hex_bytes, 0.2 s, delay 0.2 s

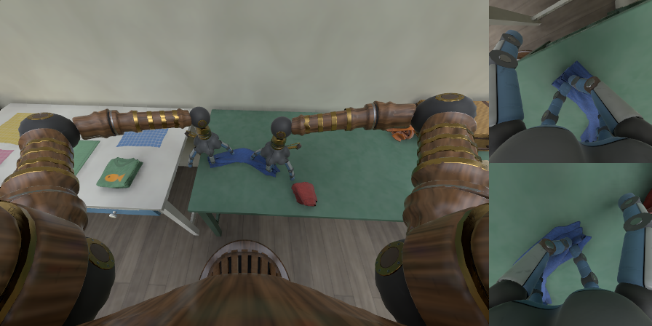R 141 719 450, 0 100 0, -54 0 -84, 0, tips 0 -9 180, 116 0 177, 0 10 181, -116 0 177. L -176 719 507, 0 100 0, -34 0 94, 0, tips 0 7 180, 116 0 177, 0 -12 179, -115 0 177. Base. Head 0 56. Camera 1546, 0 83 55, 100 0 0

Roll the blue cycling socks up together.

800800800800800800FFF8007E180781E8007F280081D8077E68007F3800800800800800800FF480081980D8168007F48007EB80E7EE8007FC800800800800800
